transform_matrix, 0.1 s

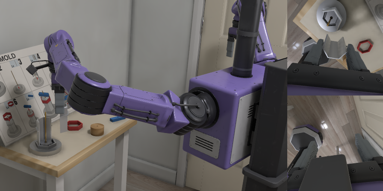R 417 -569 214, 0 0 -100, 0 -100 0, 94. L 483 379 145, 0 0 -100, 82 -58 0, 56. Base. Camera -564 1093 648, 64 -69 -34, -71 -70 6
right matrix: 1.000 0.000 0.000 0.417 0.000 -1.000 0.000 -0.569 0.000 0.000 -1.000 0.214; gripper: 0.094
left matrix: 0.576 0.818 0.002 0.483 0.818 -0.576 -0.001 0.379 0.001 0.002 -1.000 0.145; gripper: 0.056
base: 0.000 0.000 0.000

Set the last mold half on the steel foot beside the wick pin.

right matrix: 1.000 0.000 0.000 0.416 0.000 -1.000 0.000 -0.569 0.000 0.000 -1.000 0.214
left matrix: 0.745 0.667 -0.003 0.472 0.667 -0.745 0.000 0.392 -0.002 -0.002 -1.000 0.141; gripper: 0.051
